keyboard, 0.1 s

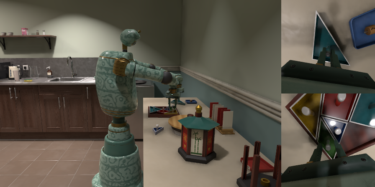R 265 456 1663, 0 100 -1, -93 0 37, 40. L 363 468 1974, -1 100 1, 81 1 -58, 15. Base. Camera 509, 0 20 98, 100 1 0

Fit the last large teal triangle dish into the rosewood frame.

R> r2 L> r9 x15
